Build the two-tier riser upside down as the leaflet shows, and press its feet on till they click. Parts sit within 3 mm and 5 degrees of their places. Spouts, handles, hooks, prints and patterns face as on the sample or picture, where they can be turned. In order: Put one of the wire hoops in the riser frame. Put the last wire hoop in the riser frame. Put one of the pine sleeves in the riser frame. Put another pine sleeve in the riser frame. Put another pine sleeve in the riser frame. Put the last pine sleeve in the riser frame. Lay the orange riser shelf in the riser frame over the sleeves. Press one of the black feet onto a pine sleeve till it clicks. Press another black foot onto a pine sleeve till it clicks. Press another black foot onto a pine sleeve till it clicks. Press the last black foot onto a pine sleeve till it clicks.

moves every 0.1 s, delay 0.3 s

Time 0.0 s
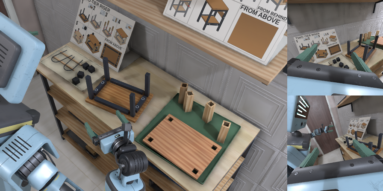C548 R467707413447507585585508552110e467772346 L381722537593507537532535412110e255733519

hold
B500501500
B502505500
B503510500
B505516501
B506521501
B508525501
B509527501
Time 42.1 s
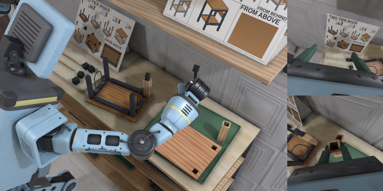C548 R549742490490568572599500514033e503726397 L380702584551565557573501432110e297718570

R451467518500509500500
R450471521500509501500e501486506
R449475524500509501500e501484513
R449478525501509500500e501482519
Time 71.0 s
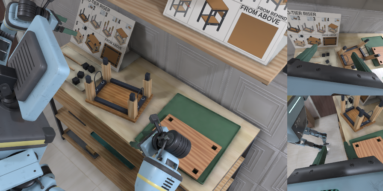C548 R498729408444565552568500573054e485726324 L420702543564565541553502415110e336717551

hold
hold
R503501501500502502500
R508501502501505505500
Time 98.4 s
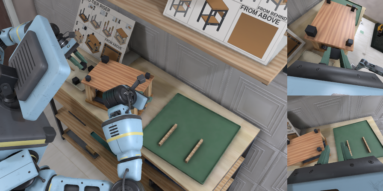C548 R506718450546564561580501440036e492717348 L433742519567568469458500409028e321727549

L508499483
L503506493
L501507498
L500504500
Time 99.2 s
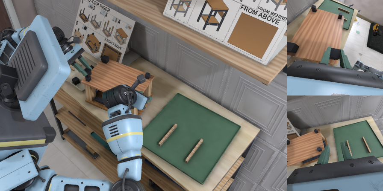C548 R506718450546564562580501440036e492716348 L440738503565568466454500411028e338728551

L500504500
L501508499500500499500
L501510499
L500510500
L500512500
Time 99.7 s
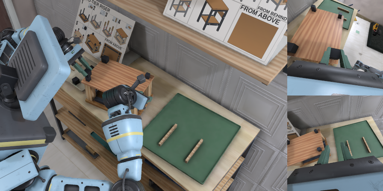C548 R506718450546564562580501440036e492716348 L440739503565568465453500412028e338728551

L501515500
L500514500
L500512499
L501513499
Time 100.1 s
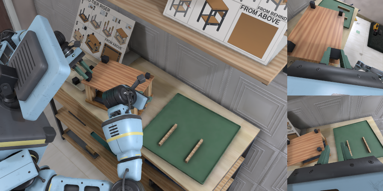C548 R506718450546564562580501440036e492716348 L440744503565567465453500412028e337730551

L501516499
L502516499
hold
hold
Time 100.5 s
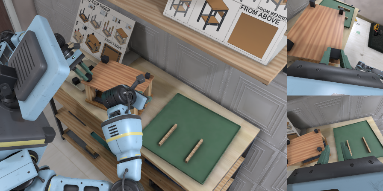C548 R506717450546564562580501440036e492716348 L440746503567566465453501412028e336731551

L501512499
L501508499
L501503499
L500500500
L500499500
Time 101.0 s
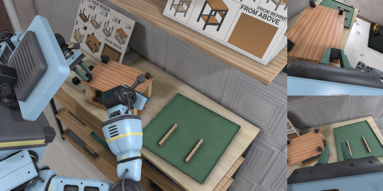C548 R506718449546564562580501440036e492717348 L440746503566566465453501412028e336731551

hold
hold
L500499500500500501519
hold
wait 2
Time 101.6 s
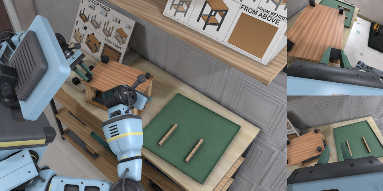C548 R506717450546564562580501440036e492716348 L440746503566567465453500412028e336731551

L500496500
L499490500500500499500
L496486503500501499500
L492485507500502499500
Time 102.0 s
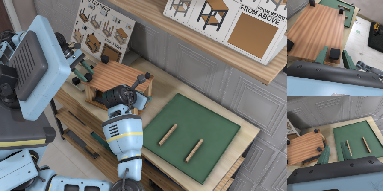C548 R506718450546564562580501440036e492716348 L440745503565567465453500412047e336731551

L486493516499504499500
L479508526499506499500e465496495
L472523535499507499500
L468532540499508499500
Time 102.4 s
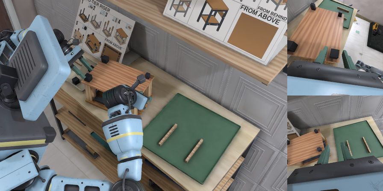C548 R506718450546564562580501440036e492716348 L438740504566566464452501412047e335729551

L466537541499508499500
L465538543499508499500
L467539540499508499500
L472540535500508498500
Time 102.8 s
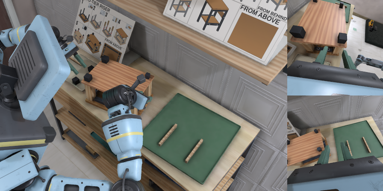C548 R506718450546564562580501440036e492716348 L427748518563564457443500418047e318728547

L481537524500507499500
L492530510500505500500
L499521501500503500500
L501511499
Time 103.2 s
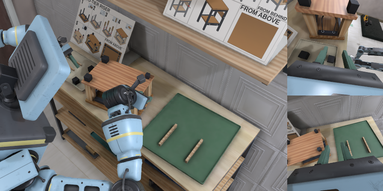C548 R506718450546564562580501440036e492716348 L413764535559562449435500424047e307726543

hold
hold
hold
L502504498
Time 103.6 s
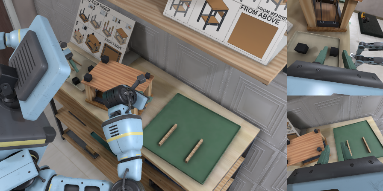C548 R506718450546564562580501440036e492716348 L411773537557561445431500428047e308728544

L504508496
L507514494
L508517493
L507516494
L504512495
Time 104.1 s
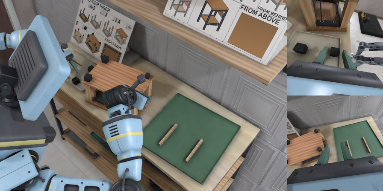C548 R506718450546564562580501440036e492716348 L412775536557562445431500428047e309729544

L502506497
hold
L500501500501500500460
L500501501501500500460
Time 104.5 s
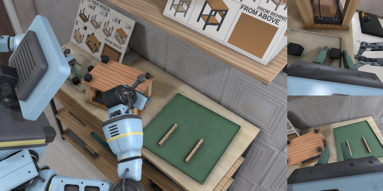C548 R506718450546564562580501440036e492716348 L415781534557562445431500428047e311731545

L500501501500500500460
L500500500500500500471
hold
hold
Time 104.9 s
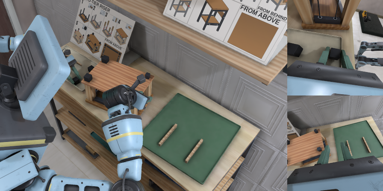C548 R506718450546564562580501440036e492716348 L415782534557562446431500428029e311731545

L500493500
L501484500
L504470500500499500500
L509458498500498500500
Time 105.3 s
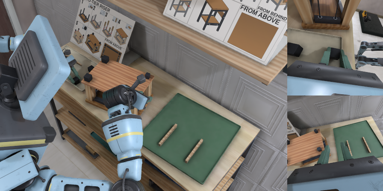C548 R506718450546564562580501440036e492716348 L415782534557562446431500428028e311731545

L518448495500497500500
L528444492500496500500e520498508
L538446489500496499500
L544449488499496499500
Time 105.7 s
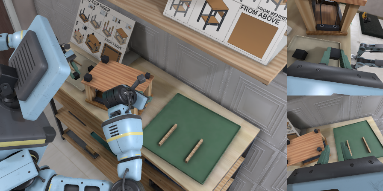C548 R506718450546564562580501440036e492716348 L417770533557562447432500427028e311729545

L548454486499496500500
L551458486500496500500
L555463485500495500500
L557468484500495499500
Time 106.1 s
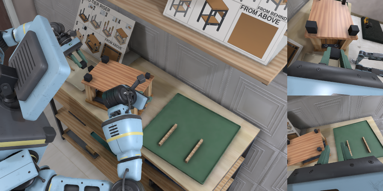C548 R506718450546564562580501440036e492716348 L432747529560562450436500423028e324730549

L559475483500495499500e560487494
L561481483500495500500e560486489
L564489482500495500500e560487484
L565499482500495499500e557492480
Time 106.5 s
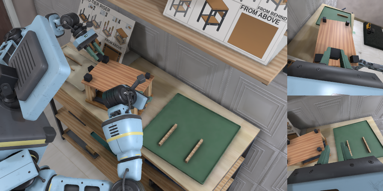C548 R506718450546564561580501440036e492716348 L455731523563562454441500419028e350728551

L564505482500495499500e554494476
L563512483500495499500e552497472
L558517484500495499500
L550522487500496499500
